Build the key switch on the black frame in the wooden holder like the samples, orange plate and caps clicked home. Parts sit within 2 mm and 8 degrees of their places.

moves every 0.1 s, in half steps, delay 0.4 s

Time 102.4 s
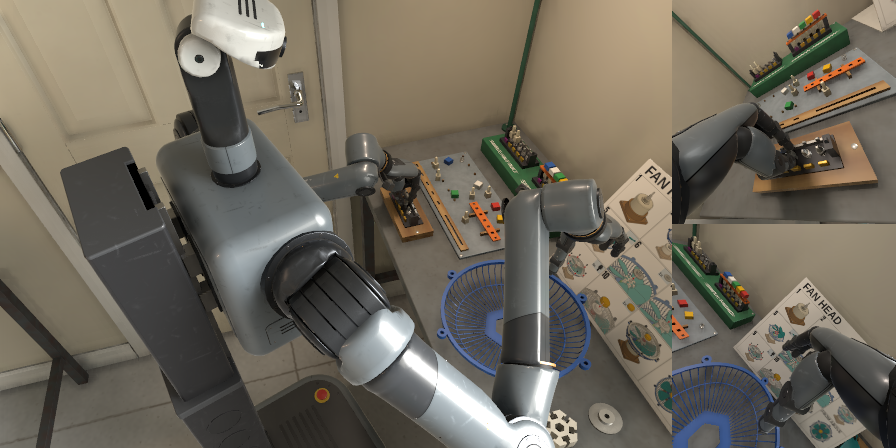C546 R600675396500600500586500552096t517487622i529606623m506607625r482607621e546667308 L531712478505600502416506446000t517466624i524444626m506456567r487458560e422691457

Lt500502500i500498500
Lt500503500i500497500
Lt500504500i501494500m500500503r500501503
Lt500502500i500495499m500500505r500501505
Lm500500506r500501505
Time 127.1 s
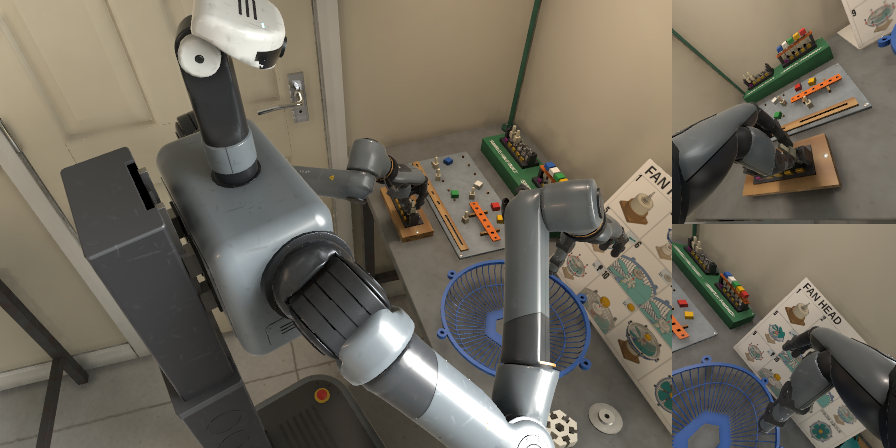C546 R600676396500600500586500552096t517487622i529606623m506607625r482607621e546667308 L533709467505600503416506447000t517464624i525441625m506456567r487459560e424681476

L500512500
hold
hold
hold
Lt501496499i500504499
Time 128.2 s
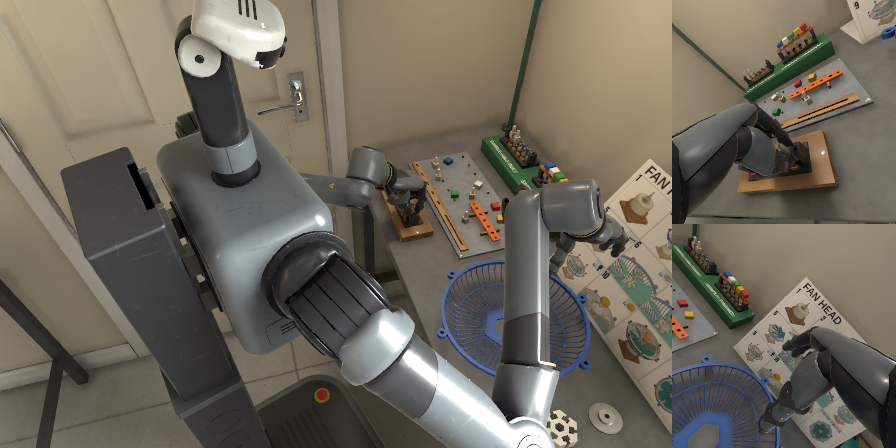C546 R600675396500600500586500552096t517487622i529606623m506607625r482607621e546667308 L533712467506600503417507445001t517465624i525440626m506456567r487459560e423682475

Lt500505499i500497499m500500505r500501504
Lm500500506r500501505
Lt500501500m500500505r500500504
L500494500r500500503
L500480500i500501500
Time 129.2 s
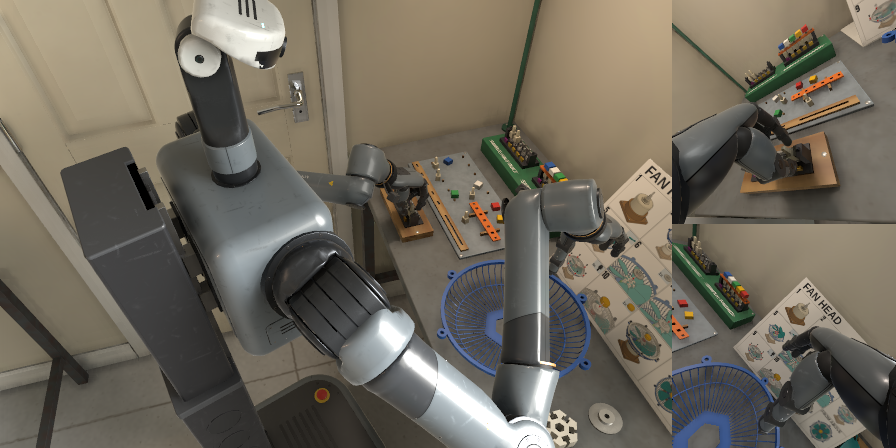C546 R600675396500600500586500552096t517487622i529606623m506607625r482607621e546667308 L533709467506600503416507445010t517472624i525435625m506456574r487460566e424682475

L586496541498516501500
L587512543499516498500
L585526544499518498500
L584538542500518500500
L584546542500516500500
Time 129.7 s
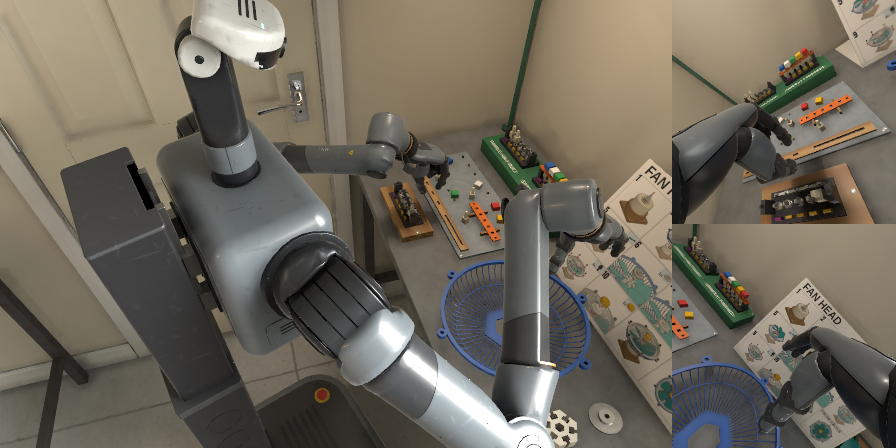C546 R600675396500600500586500552096t517487622i529606623m506607625r482607621e546667308 L548698474505600502410505457010t517472624i525435625m506456575r487460567e436677482

L570552535501516497500
L549554523501516497500
L527546514499512498500
L510528506
L501514502
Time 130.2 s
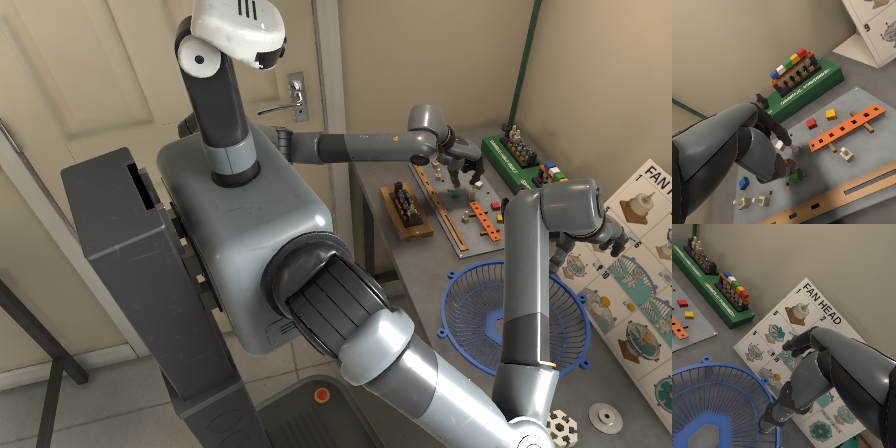C546 R600676396500600500586500552096t517487622i529606623m506607625r482607621e546667308 L572708486504600501404504474010t517472624i525435625m506456575r487460567e457673484

L498504501502500499500
hold
hold
hold
hold
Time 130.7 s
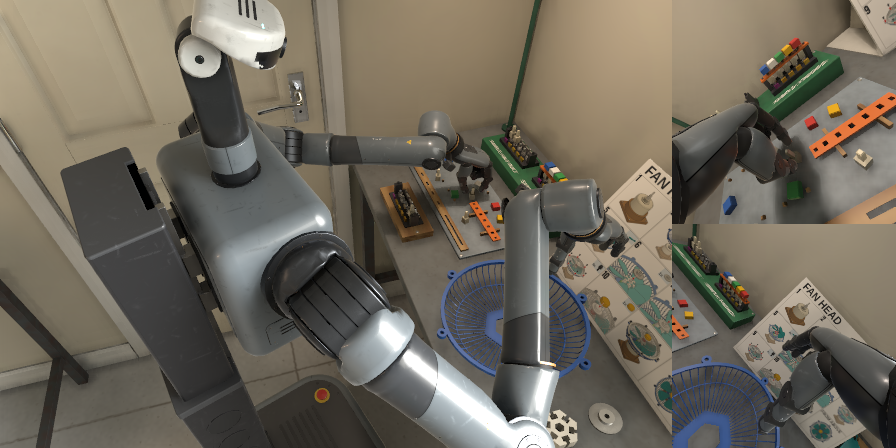C546 R600675396500600500586500552096t517487622i529606623m506607625r482607621e546667308 L576715488505600500402505479010t517472624i525435625m506456575r487460567e460673483

L500506500500504500500
L500512500
L500514500500504500500
L499514498
L499510498
L500508500
hold
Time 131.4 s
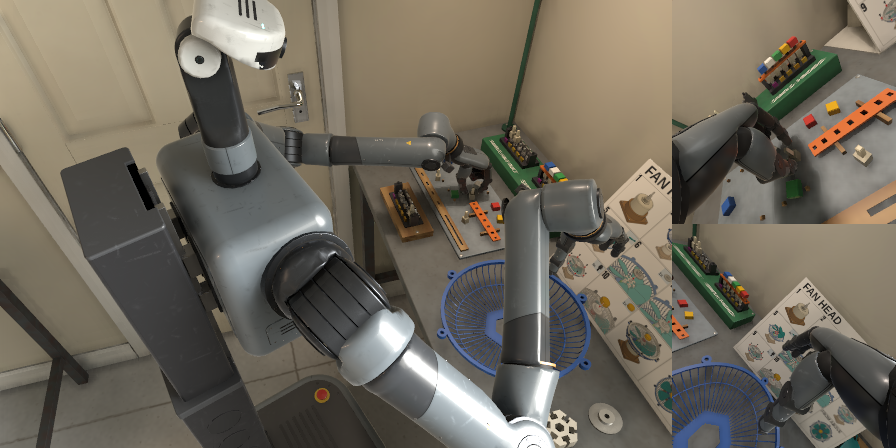C546 R600675396500600500586500552096t517487622i529606623m506607625r482607621e546667308 L576717488505600500402505481010t517472624i525435625m506456575r487460567e460673482

hold
hold
Lt500494499i499504500
hold
Lt500494500i499504500
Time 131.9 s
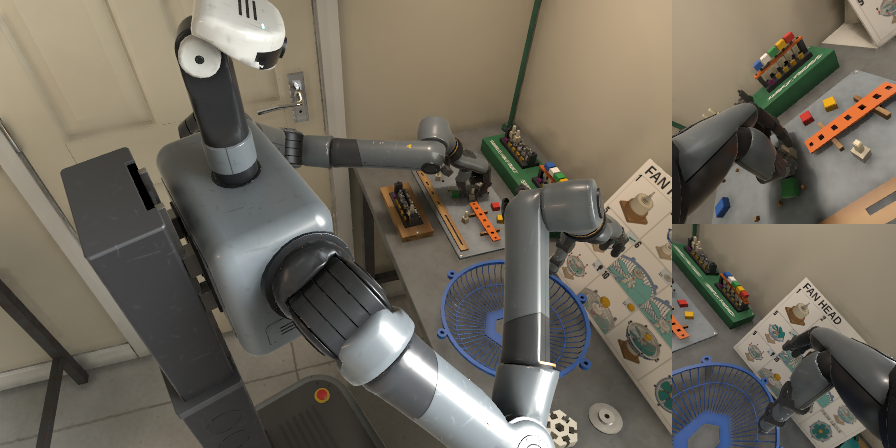C546 R600675396500600500586500552096t517487622i529606623m506607625r482607621e546667308 L576719488505600500402505482010t517472624i525435625m506456575r487460567e460673482

Lt500496500i499505500
Lt500497500
Lt501500500i500501500
Lt501496498i500504498m500500499r500500499
Lt501495498m500500497r500500497
L500496500t500494498i499505498
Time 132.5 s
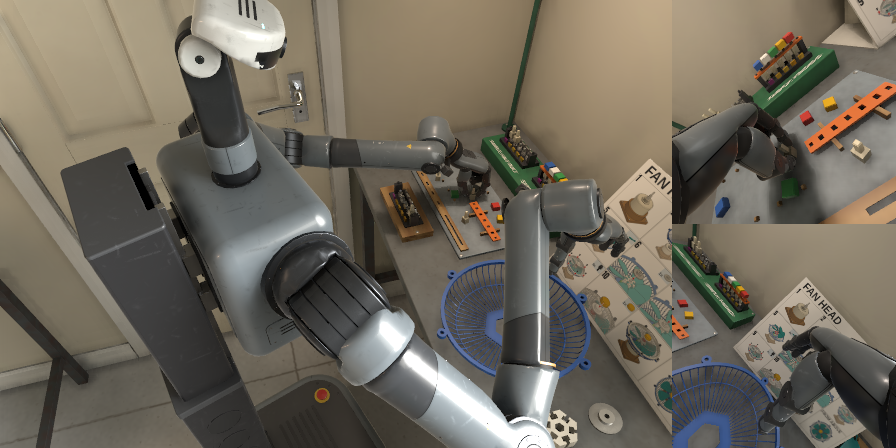C546 R600675396500600500586500552096t517487622i529606623m506607625r482607621e546667308 L576719488505600500402505482002t517466624i525439625m506456575r487460567e460673482

L500488500m500500497r500500497
L494482496500496500500t501495499m500500497r500500497
L481478493500488500500m500500497r500500497
L460478486500484500500m500500497r500499498e462506505
L437478479500484500500
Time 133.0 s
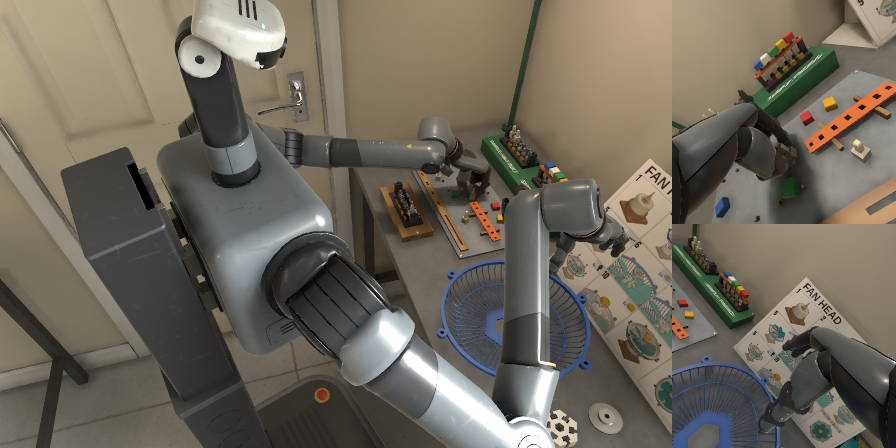C546 R600676396500600500586500552096t517487622i529606623m506607625r482607621e546667308 L576719488505600500402505482000t516465623i525441624m506456572r487460564e460673482

L420480472498484501500
L412480469498484501500
L411482467501484502500
L411486467501484502500
L412488469499484503500
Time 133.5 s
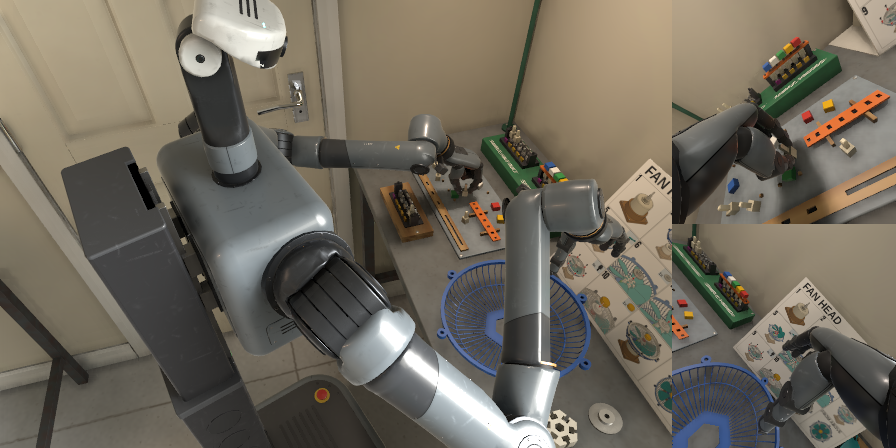C546 R600676396500600500586500552096t517487622i529606623m506607625r482607621e546667307 L565713484505600501405505470000t516465623i525441624m506456568r487459561e448676483

L416488472498484501500
L431492475500484500500
L451496481501484502500e465504488
L472502489499486503500e484502494
L489506496e494502496
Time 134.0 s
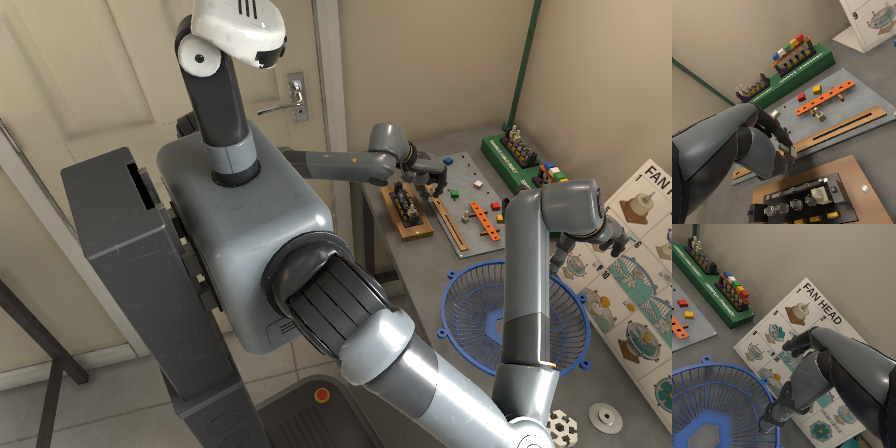C546 R600676396500600500586500552096t517487622i529606623m506607625r482607621e546667308 L544709476505600501410505458000t516465623i525441624m506456568r487459561e431678480

L497506499
L500504500
hold
hold
hold
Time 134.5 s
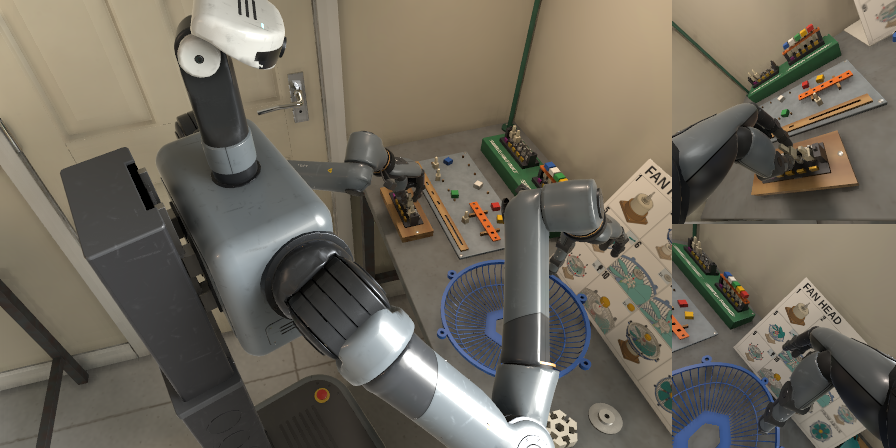C546 R600675396500600500586500552096t517487622i529606623m506607625r482607621e546667308 L532708472505600502415505447000t516465623i525441624m506456568r487459561e422679477

hold
L500502500502500499500
L497506499504498500500
L497508499
L500510500502498499500
L500512500
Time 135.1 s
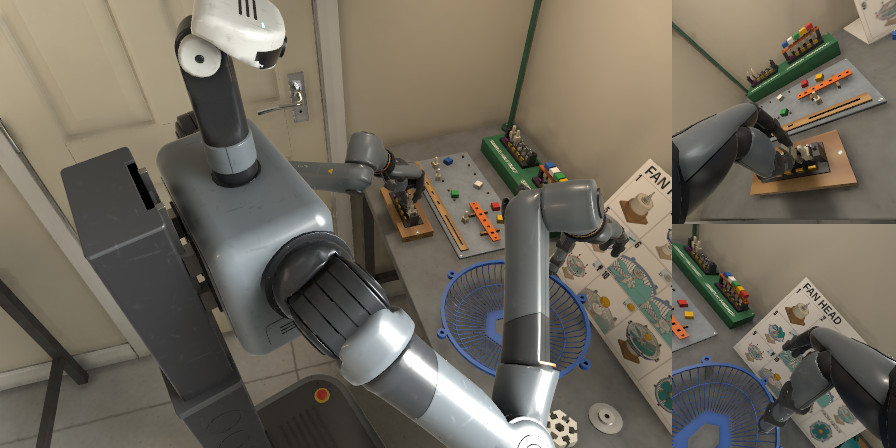C546 R600675396500600500586500552096t517487622i529606623m506607625r482607621e546667308 L532708472505600502415505447000t516465623i525441624m506456568r487459561e422680477

L500512500
L500510500
L500506500
hold
hold
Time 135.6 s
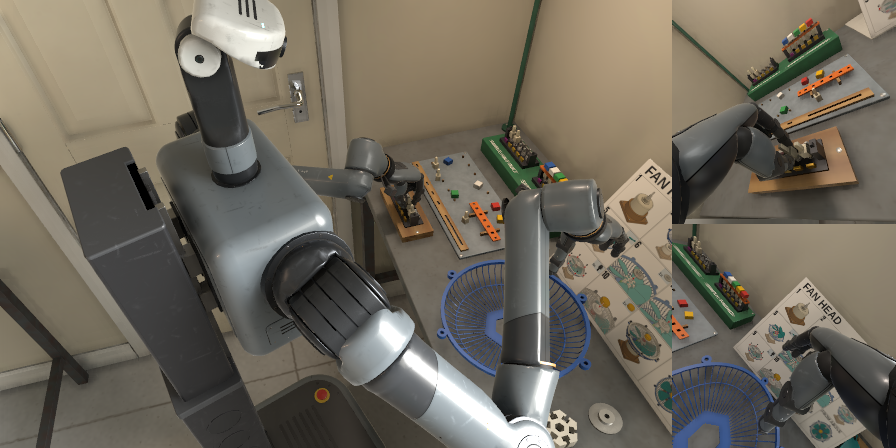C546 R600675396500600500586500552096t517487622i529606623m506607625r482607621e546667308 L532711472505600504416506446000t516465623i525441624m506456568r487459561e422680476

Lt501497499i500503499r500500499
Lt500499500i500501500r500500499
Lt500501500i500499500r500500501
Lt500502500i500498500r500500501
Lt500502500i500498500
Lt500503500i500497500
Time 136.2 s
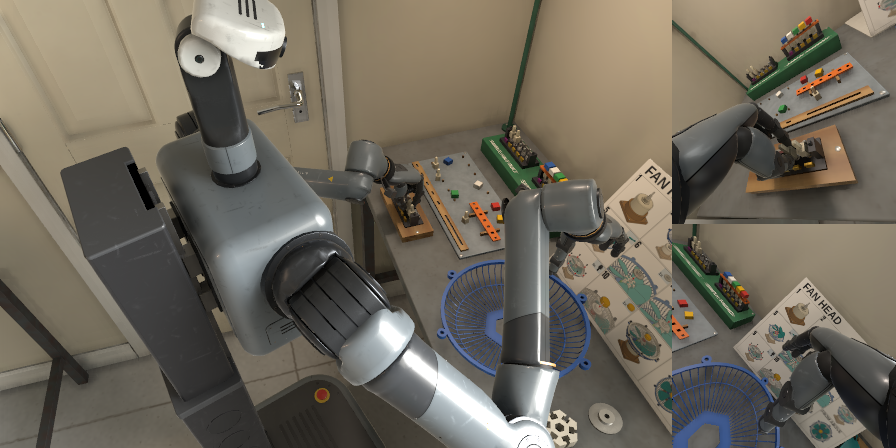C546 R600675396500600500586500552096t517487622i529606623m506607625r482607621e546667308 L532712472505600504416506446000t516465623i525441624m506456568r487459560e421680476

Lt500504500m500500502r500500501
Lm500500504r500501503
Lt501502500i500499500m500500505r500501504
Lt501501500m500500504r500501504
L499494498m500500503r500500503
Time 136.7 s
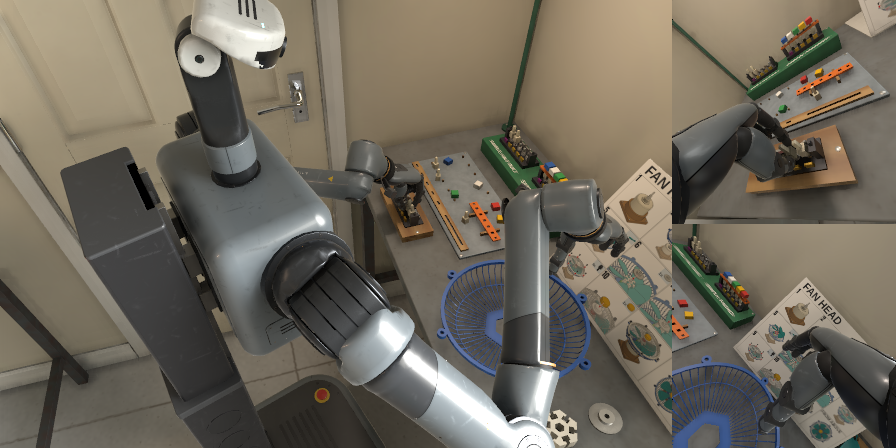C546 R600675396500600500586500552096t517487622i529606623m506607625r482607621e546667308 L532712472505600504416506446004t516468623i525438625m506456568r487459561e421680476

L500482500
L503468505500498500500
L507458514498496501500
L515458531498492501500t500501500i500499500
L526466550500492500500
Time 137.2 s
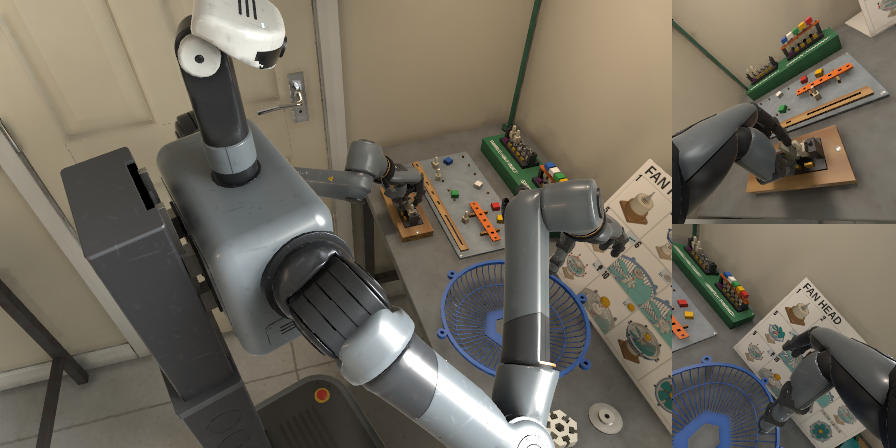C546 R600675396500600500586500552096t517487622i529606623m506607625r482607621e546667308 L532712472505600504416506446008t517471623i525436625m506456574r487460566e421680476

L535476568500492500500
L539488581500492500500
L540498585500492500500e537484522
L542506584500492500500e536484520
L542512584500490500500e538486515
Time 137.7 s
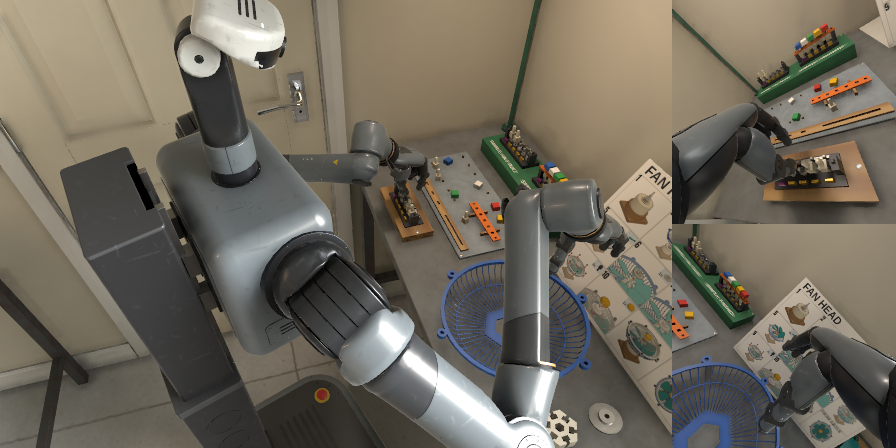C546 R599675396500600500586500552096t517487622i529606623m506607625r482607621e546667308 L535702479505600503419506442009t517472623i525435625m506456574r487460566e426679479

L541522582500492500500
L539530581500492500500
L536534576501492497500
L529540561501492497500
L520546542500492500500
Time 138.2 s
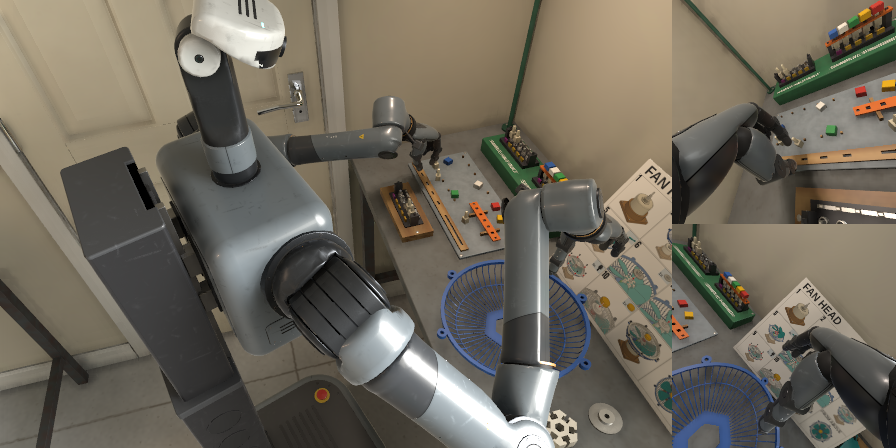C546 R600675396500600500586500552096t517487622i529606623m506607625r482607621e546667307 L547702501504600503424505436010t517472623i525435625m506456574r487460566e437675484

L511540523502492499500
L504526509
L501510502
hold
hold
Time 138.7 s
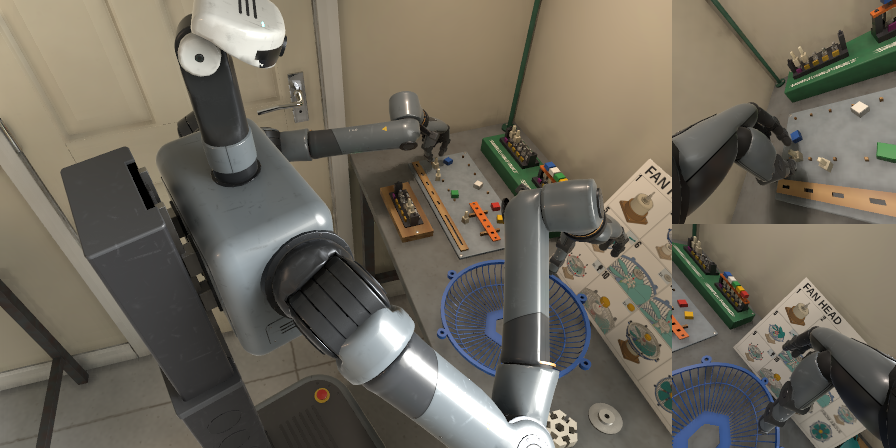C546 R600676396500600500586500552096t517487622i529606623m506607625r482607621e546667307 L556713520503600502429504430010t517472623i525435625m506456574r487460566e448674484

hold
hold
hold
L499506498498502501500
L499512498497504499500
L500514500499504498500
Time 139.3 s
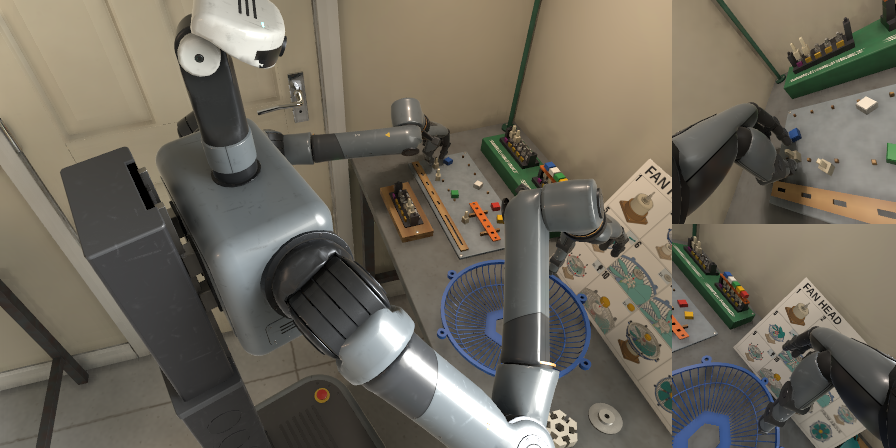C546 R600676396500600500586500552096t517487622i529606623m506607625r482607621e546667307 L556715520504600503430505429010t517472623i525435625m506456574r487460566e448675483

L498512501
L500510500
L500508500
hold
hold
hold
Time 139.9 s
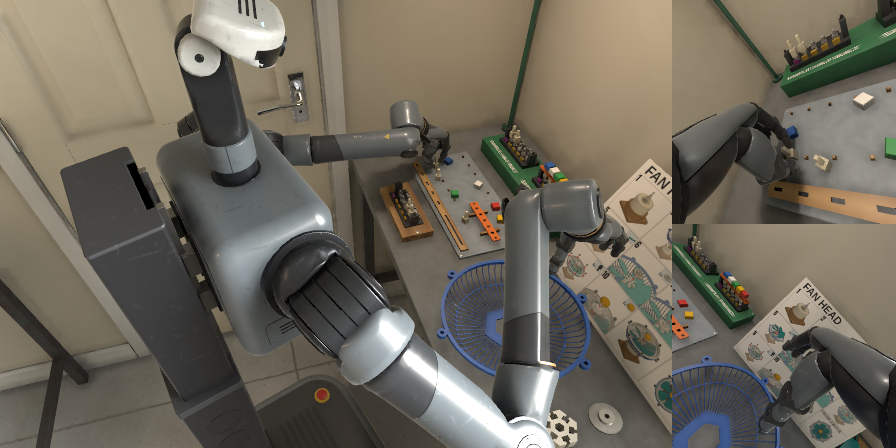C546 R600675396500600500586500552096t517487622i529606623m506607625r482607621e546667307 L556717520505600502428505430010t517472623i525435625m506456574r487460566e447675483

Lt500496500i500504500
hold
Li500504500
Lt500497500i500505500
Lt500497500
Lt500497500i500505500
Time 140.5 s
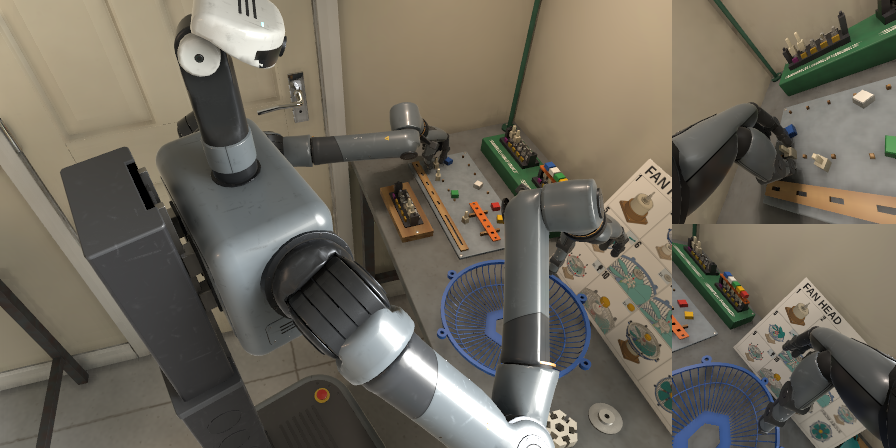C546 R600675396500600500586500552096t517487622i529606623m506607625r482607621e546667307 L556718520505600502428505430007t517470623i525437625m506456574r487460566e448676483

Lt500499500i500502499
Lt501496499i500505498m500500498r500500498
L500498500m500500497r500500497
L500490500t501494499i500505499
L497482493500502500500m500500497r500500497
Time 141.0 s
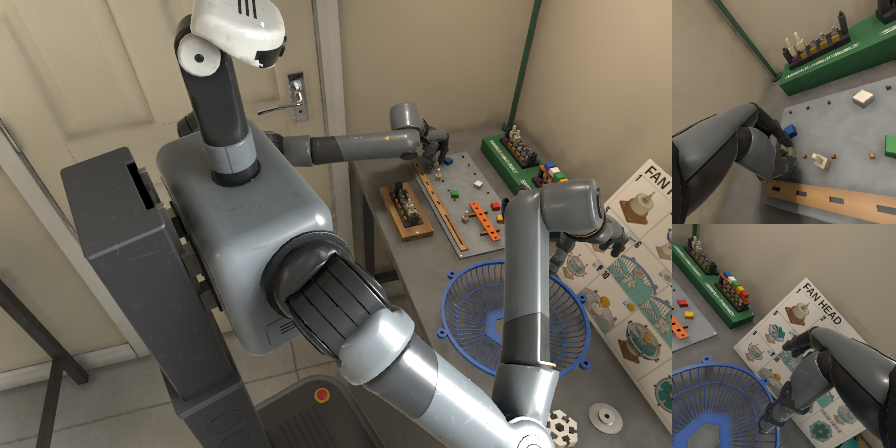C546 R600675396500600500586500552096t517487622i529606623m506607625r482607621e546667307 L556718520505600502428505430002t517467624i525442625m506456574r487460566e448676483

L489478481500506500500m500500497r500500497
L477478462500508500500i500506498m500500497
L463478440500510500500
L454478422500510500500m500500498r500499498e444506498
L451480415501510502500
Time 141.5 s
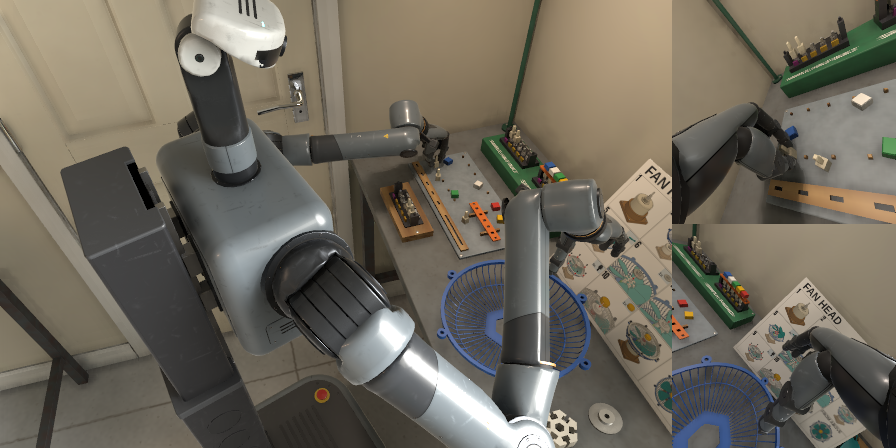C546 R600676396500600500586500552096t517487622i529606623m506607625r482607621e546667307 L556716519505600502428505431001t517466624i524442625m506456571r487460563e447675483

L450482413501510502500
L450484413498510501500
L451486415498508501500
L451490417498508501500
L459492429499510503500
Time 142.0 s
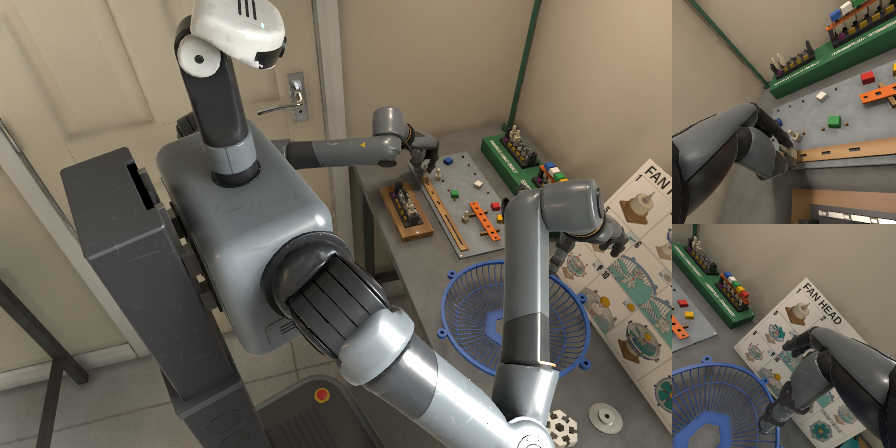C546 R599675396500600500586500552096t517487622i529606623m506607625r482607621e546667308 L545710501505600503422506438001t516467624i524442625m506456567r487459559e435677482

L472496451501510502500
L485500474500508500500
L495506489
hold
L500504500
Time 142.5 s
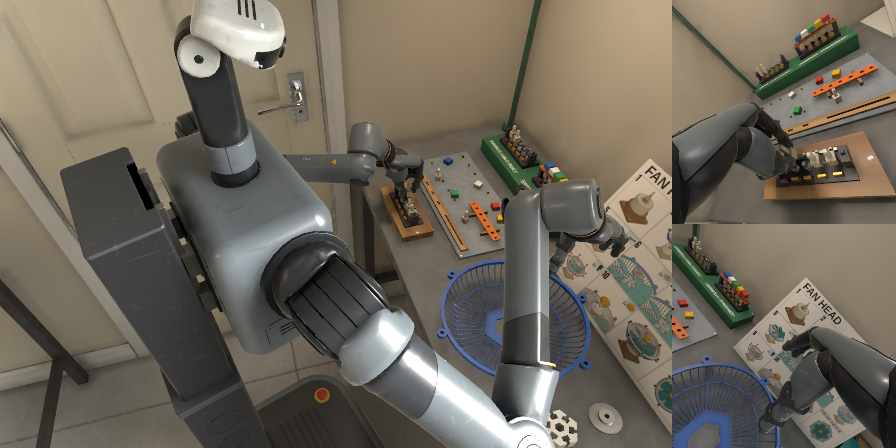C546 R599675396500600500586500552096t517487622i529606623m506607625r482607621e546667308 L532707480505600502417505445001t516467624i524442625m506456567r487459559e422679478

hold
hold
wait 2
L500502500501500502500
L502506499500500504500
L502508499
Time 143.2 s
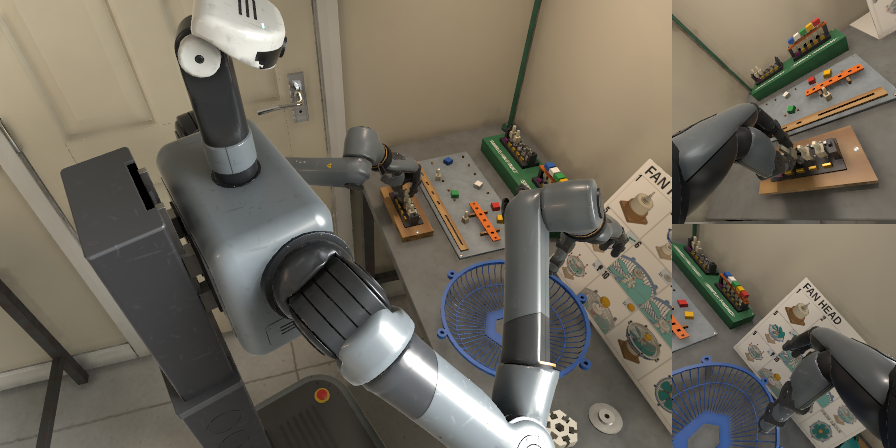C546 R600675396500600500586500552096t517487622i529606623m506607625r482607621e546667308 L531708478505600502415505447001t516467624i524442625m506456567r487459559e420679477

L500510500
L498510501e497496504
L500510500
L500510500
hold
hold
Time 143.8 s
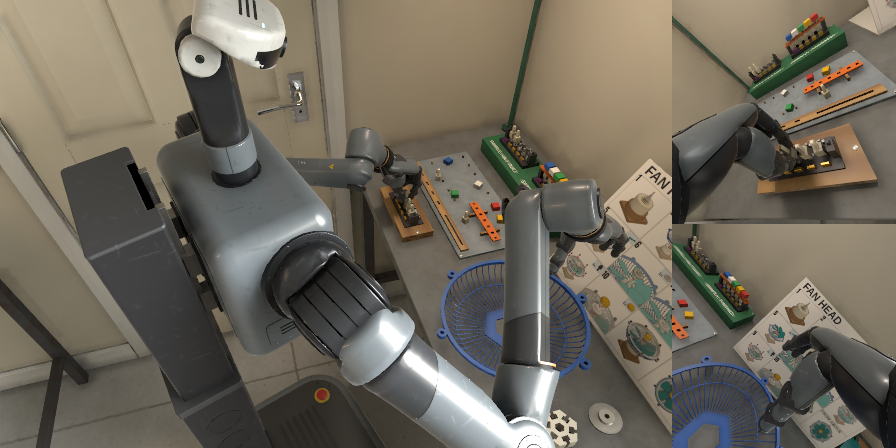C546 R600676396500600500586500552096t517487622i529606623m506607625r482607621e546667308 L531710478503600502415503447001t516467624i524442625m506456567r487459559e421679477

L500502500
hold
hold
Lt501496499i500504499
Lt501498500i500501500
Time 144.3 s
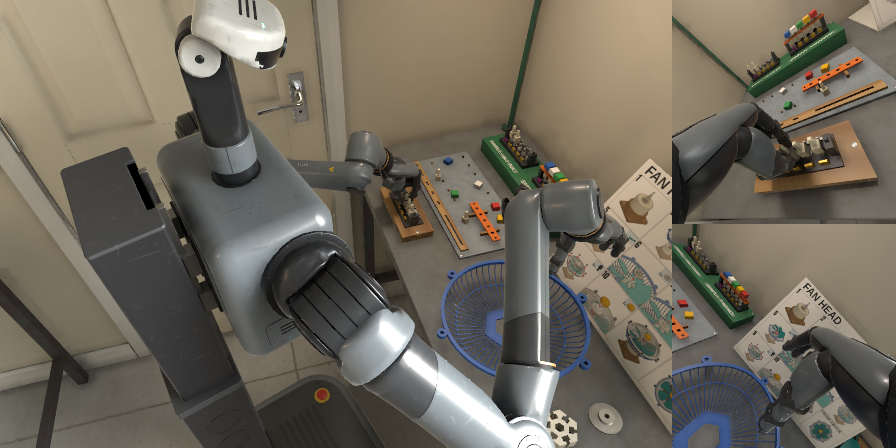C546 R600675396500600500586500552096t517487622i529606623m506607625r482607621e546667308 L531712478503600502415504447001t516467624i524442625m506456567r487459559e420679477

Lt500501500i500499500
hold
Lt500502500i500498500
L500500500t500503500i500498500
Lt500505500i500495500m500500501r500500501
Lt500503500m500500504r500501504
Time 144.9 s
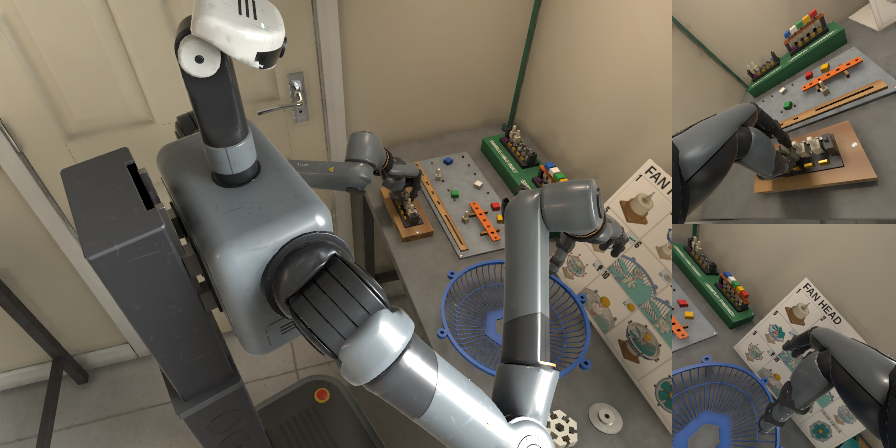C546 R600675396500600500586500552096t517487622i529606623m506607625r482607621e546667308 L531712478503600502415504447002t516467624i525441625m506456567r487459559e420679477

Lm500500506r500501505
Lm500500505r500501505
L500498500m500500503
L500488500t501500500m500500502r500500502
L500474500500502500500
L504466498500514500500r500500501
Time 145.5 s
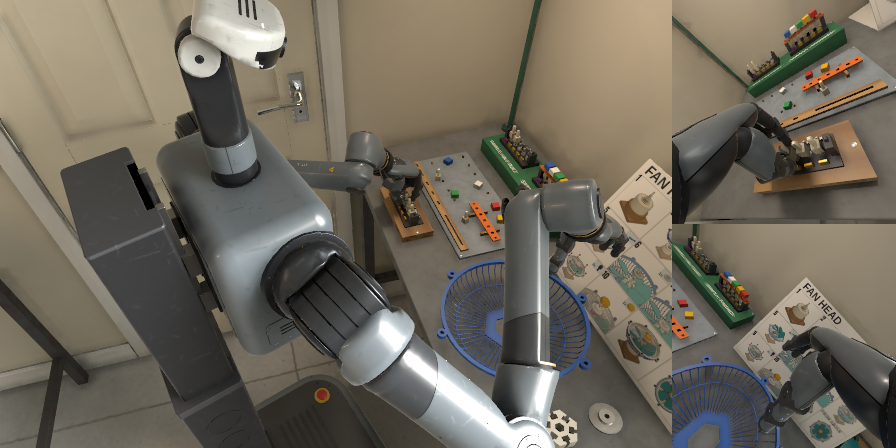C546 R600675396500600500586500552096t517487622i529606623m506607625r482607621e546667308 L531712478503600502415503447009t516472624i525436625m506457572r487460563e420679477

L510464498502528499500
L520468495500536500500
L529474491500538500500
L541482489500538500500
L547490487499538498500
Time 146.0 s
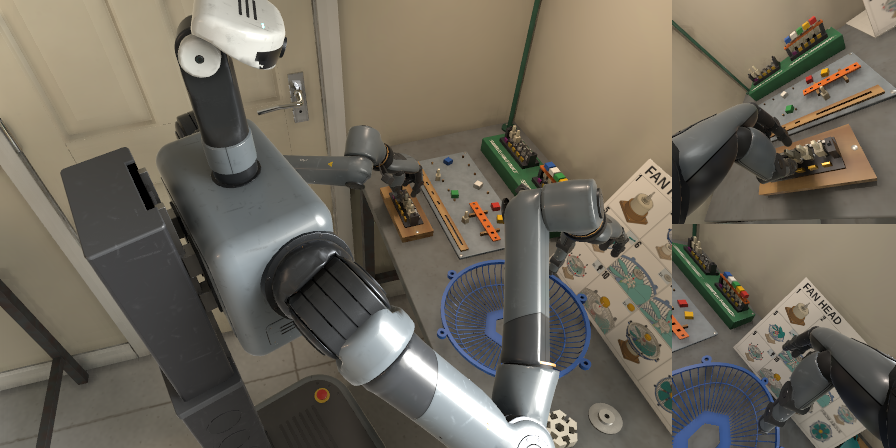C546 R600675396500600500586500552096t517487622i529606623m506607625r482607621e546667308 L532707477503600502412504453010t517472624i525436625m506457575r487460566e421676480

L550498485499538498500
L550504483500538500500
L550508483498538501500
L550512485497536499500
L550516485499536498500
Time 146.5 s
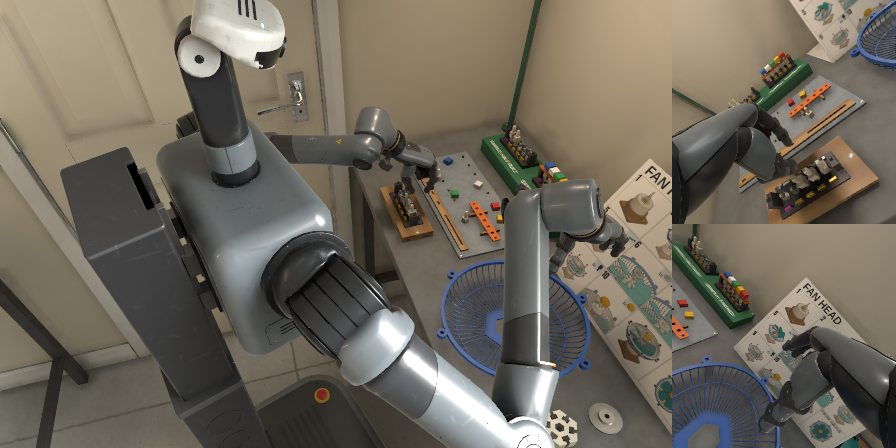C546 R600676396500600500586500552096t517487622i529606623m506607625r482607621e546667308 L542702474504600501401504487010t517472624i525436625m506457575r487460566e430671487

L552520484499538498500
L550522485499538498500
L550524483499538498500
L542524486499536498500
L536524487499536498500
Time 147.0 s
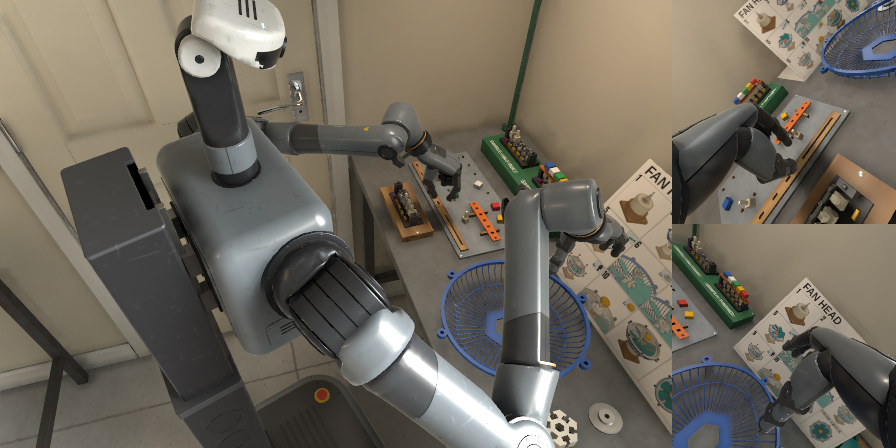C546 R600675396500600500586500552096t517487622i529606623m506607625r482607621e546667308 L555705470503600499403503522010t517472624i525436625m506456575r487460566e444668490

L525526492500538500500
L515524495500536500500
L505518497499522498500
L502512499500508500500
hold
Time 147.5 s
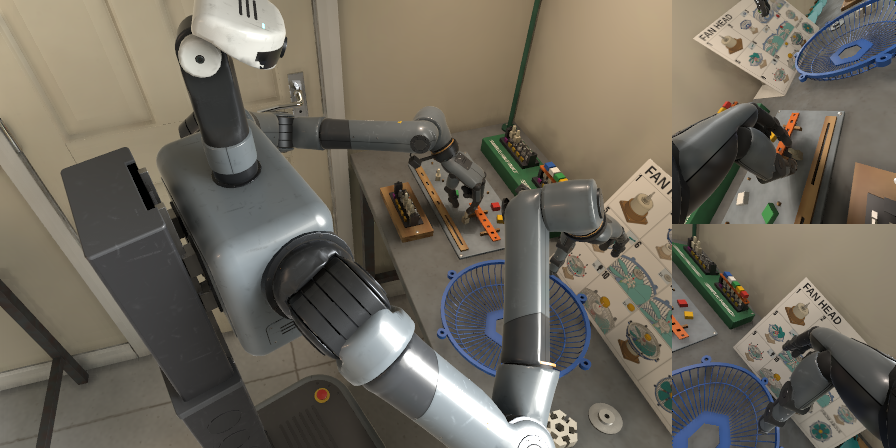C546 R600675396500600500586500552096t517487622i529606623m506607625r482607621e546667308 L567712466503600497416504555010t517472624i525436625m506456575r487460566e459665489

hold
hold
hold
hold
L498504501
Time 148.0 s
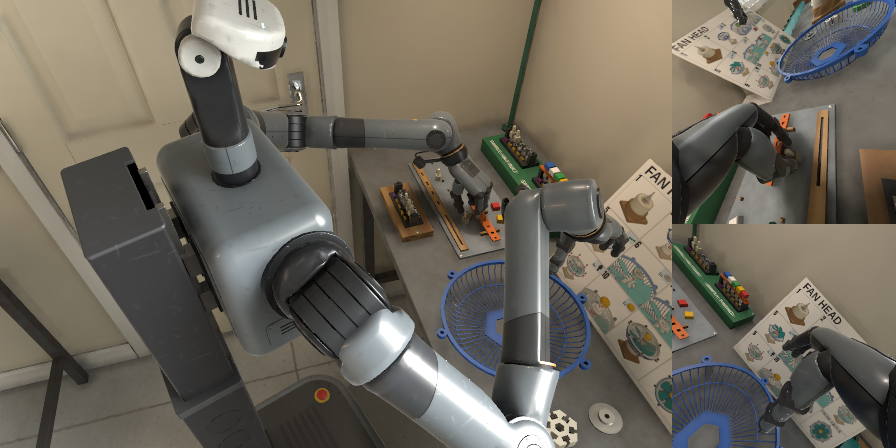C546 R600675396500600500586500552096t517487622i529606623m506607625r482607621e546667308 L568715466502600497425504566010t517472624i525436625m506456575r487460566e463665488

L498510501
L500512500
L500512500
L500510500
L500508500
hold
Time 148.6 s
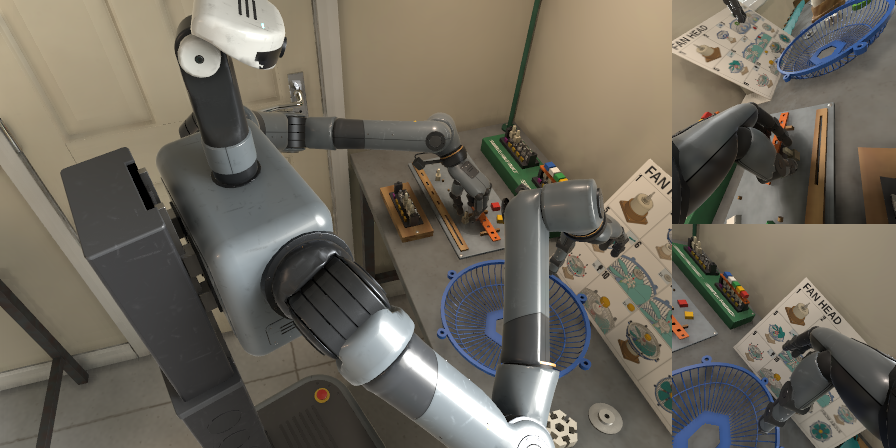C546 R600675396500600500586500552096t517487622i529606623m506607625r482607621e546667308 L568717466502600497425504566010t517472624i525436625m506456575r487460566e462665488

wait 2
Lt500494500i500506500
hold
Lt500494500i500507500
Lt500494500i500507500
Lt500497499i500504499
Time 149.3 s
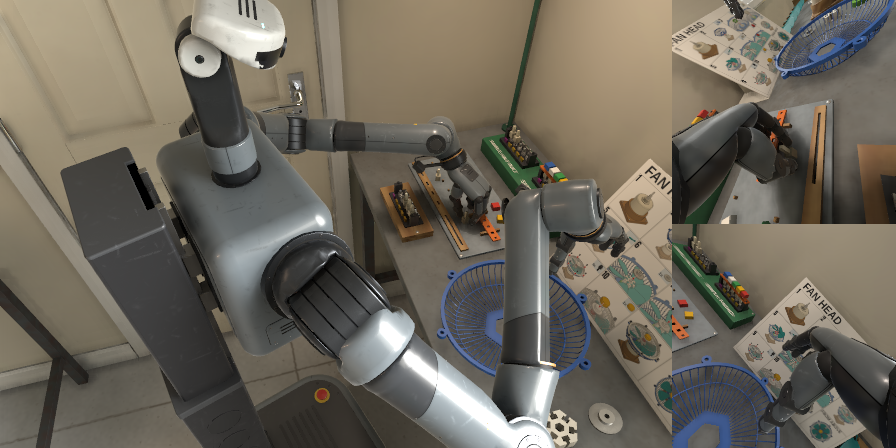C546 R600675396500600500586500552096t517487622i529606623m506607625r482607621e546667308 L568719466502600497425504566010t517472624i525436625m506456575r487460566e463666487

Lt501494498i500506497m500500498r500500498
L498498501m500500497r500500497
L500490500t501491498i499508498
L498482501499490498500m500500497r500500497
L493478503499476498500
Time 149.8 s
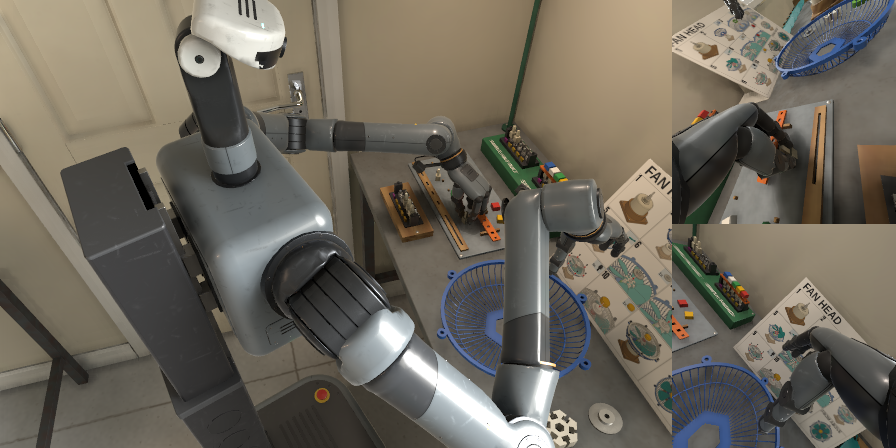C546 R600675396500600500586500552096t517487622i529606623m506607625r482607621e546667308 L568719466502600497425504566001t516467624i524442626m506456575r487460566e463666487

L481476507500466500500i499509497m500500497r500500497
L472474511500464500500
L461474516500464500500
L454474520500462500500m500499498r500499499
L449474522500462500500
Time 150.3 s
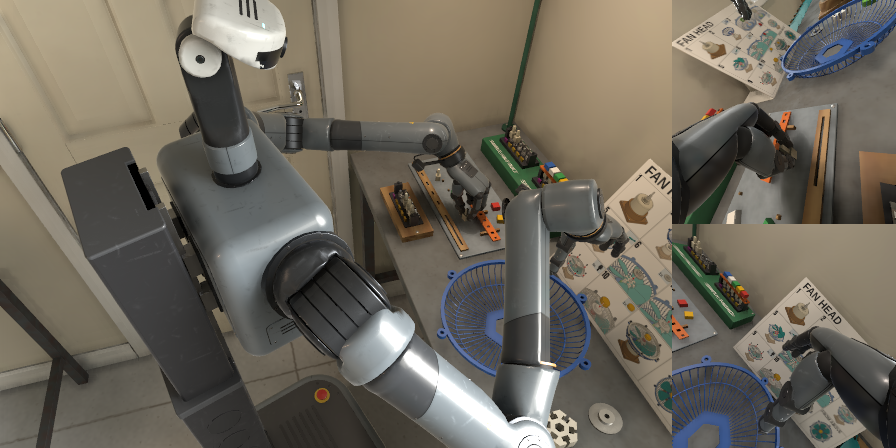C546 R600676396500600500586500552096t517487622i529606623m506607625r482607621e546667308 L567715466503600497418504556000t516466624i524442626m506456570r487460562e457666489

L447476523500464500500
L449480522500464500500
L449482522499462503500
L447484523499462503500
L447488523500462500500t503492498r500499500
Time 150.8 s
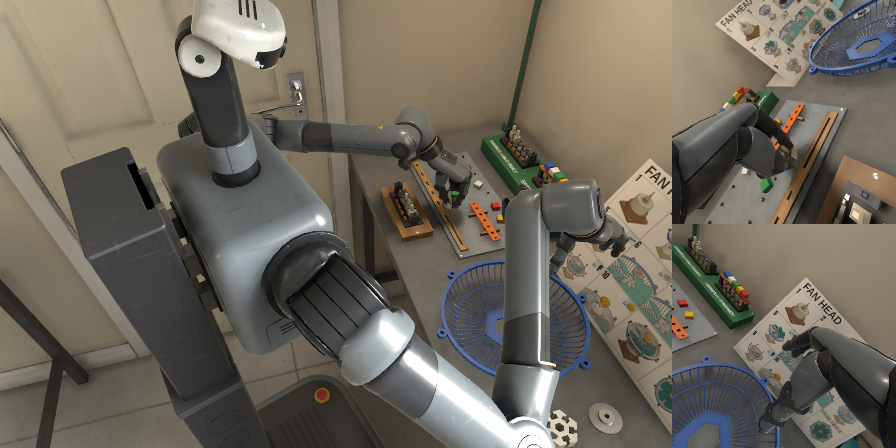C546 R600676396500600500586500552096t517487622i529606623m506607625r482607621e546667308 L557708471504600498404505528000t516466624i524443626m506456567r487459560e444668490

L447492523500464500500
L449498522501464502500
L452504521501462502500
L459510517501462502500
L468516513501464502500
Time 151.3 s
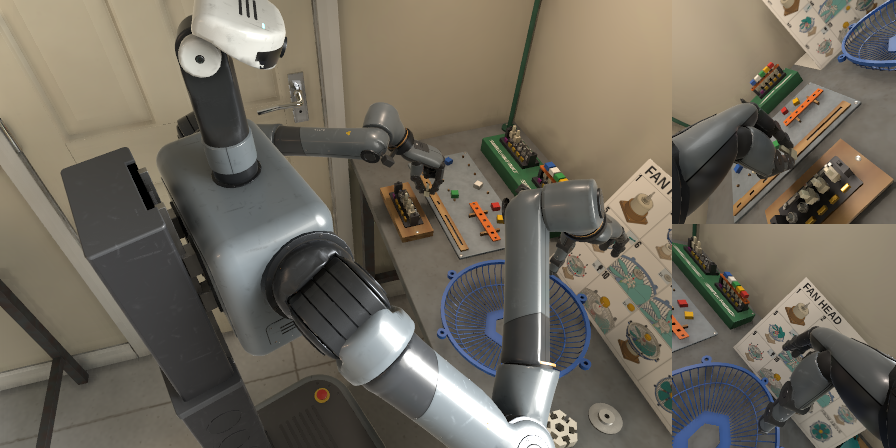C546 R600676396500600500586500552096t517487622i529606623m506607625r482607621e546667308 L543704477505600499400505493000t516466624i524443626m506455567r487459560e428669489

L480522509500464500500
L490522502500472500500
L496518500501486502500
hold
L500504500
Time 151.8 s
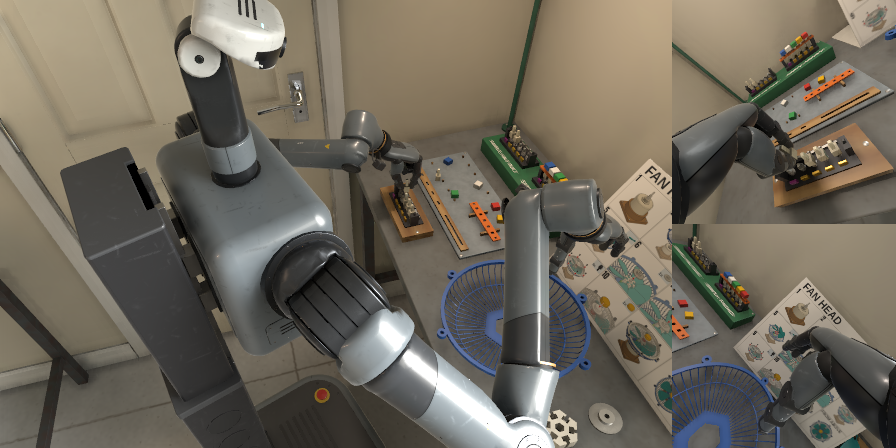C546 R599675396500600500586500552096t517487622i529606623m506607625r482607621e546667308 L531705483505600501410505456001t516466624i524443626m506455567r487458560e417674481

hold
hold
hold
hold
L500500500499498498500
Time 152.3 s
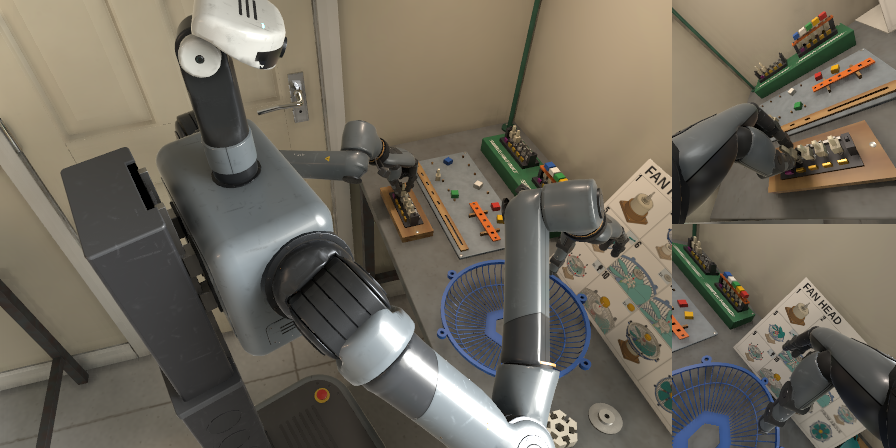C546 R600675396500600500586500552096t517487622i529606623m506607625r482607621e546667308 L530709483504600502415505447001t516466624i524443626m506455567r487458560e418676480

L501502502499494498500
L501506502499494498500
L500510500
L499512498
L500512500
L500510500
L500506500
